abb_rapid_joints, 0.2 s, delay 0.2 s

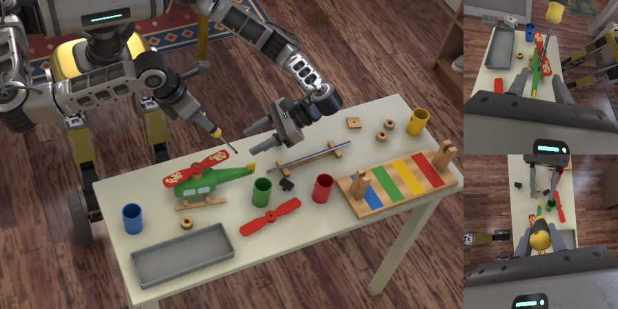R joints 91 7 -73 89 -90 74 -20, 426 139 294, 9 53 -84, 97 15 20, 33. L joints 38 49 -18 82 -70 102 -75, 443 262 192, -11 -82 -57, -99 13 0, 49. Torso joints 402. Base. Camera 1232 -174 1308, -55 27 -79, 36 93 7
T_ROB_R: MoveAbsJ [91.1,7.3,-73.5,88.7,-90.1,74.3,-20.4], vmax, fine, tool0;
T_ROB_R: g_MoveTo 32.7;
T_ROB_L: MoveAbsJ [37.7,48.6,-17.5,81.6,-70.1,102.2,-75.2], vmax, fine, tool0;
T_ROB_L: g_MoveTo 48.7;
Set_torso [402.3];
Set_base [0.0,0.0,0.0];

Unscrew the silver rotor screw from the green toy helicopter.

T_ROB_R: MoveAbsJ [99.4,-1.4,-76.0,76.1,-84.7,88.4,-17.4], vmax, fine, tool0;
T_ROB_R: g_MoveTo 22.7;
T_ROB_L: MoveAbsJ [37.6,48.7,-17.4,81.8,-70.1,102.0,-75.3], vmax, fine, tool0;
Set_base [-0.1,0.0,0.0];
